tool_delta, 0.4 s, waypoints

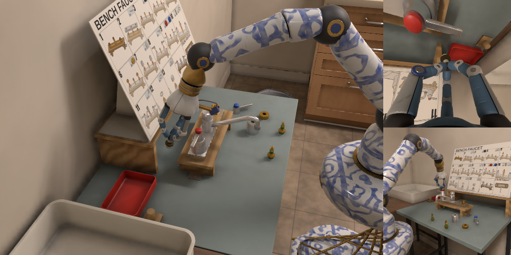R -73 702 876, -35 93 -8, -47 -25 -85, 4, tips 0 -9 145, 10 4 146, -9 4 146. Base. Camera 871, -1 61 79, 100 2 0

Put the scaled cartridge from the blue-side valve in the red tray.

R483564573501497507496t500507496i484495491m513495492 B500500500
